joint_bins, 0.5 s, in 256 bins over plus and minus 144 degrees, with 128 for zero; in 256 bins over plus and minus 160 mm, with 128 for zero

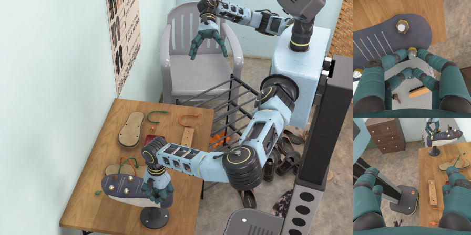R joints 48 51 -35 108 -55 88 -135, 389 -101 418, -30 80 -51, 95 24 -19, 112, tips 19 -66 131, 19 66 131, -19 66 131, -19 -66 131. L joints 42 91 -62 108 -96 70 -169, 376 446 180, 0 0 -100, -99 14 0, 15, tips 19 15 131, 19 -15 131, -19 -8 129, -19 8 129. Torso joints 866. Base. Camera -13 1266 1341, 27 -70 -66, -93 -37 0

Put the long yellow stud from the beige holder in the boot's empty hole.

128 128 128 128 128 128 128 255 128 128 128 128 128 128 128 128 128 128 128 128 128 128 128 128 128 128 128 54 128 131 129 128 126 128 128 126 129 128 131 129 128 128 128 128
